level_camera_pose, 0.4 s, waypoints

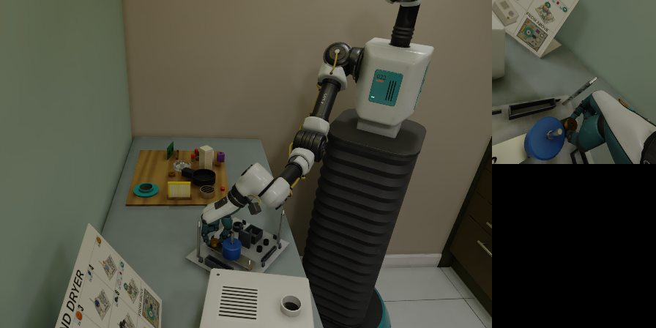R -33 721 846, -1 100 -1, -99 -1 -16, 11, tips 11 29 124, 15 65 126, 7 45 62, -10 43 56, -22 42 51. Base. Camera 761, 4 48 88, 100 -8 0
R492680462499600499401499484011t500500500i500500500m500500500r500500500l500500500 B500500500

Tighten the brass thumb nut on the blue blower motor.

R491673464500600500401500485024t502491500i500509499m500499508r500498505l500498504
